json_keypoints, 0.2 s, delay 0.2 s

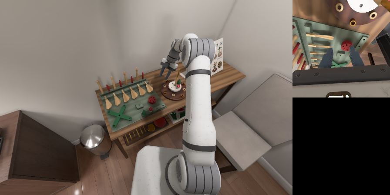R 669 108 179, -29 28 -91, -59 -80 -6, 41. Camera -2 159 776, 61 7 -79, 12 -99 0
{"arm": {"points": [704.1, 74.8, 288.5, 686.9, 132.9, 180.5, 650.9, 83.8, 177.0]}}

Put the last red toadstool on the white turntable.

{"arm": {"points": [620.5, 107.5, 237.4, 582.6, 165.8, 135.0, 551.9, 113.2, 134.4]}}
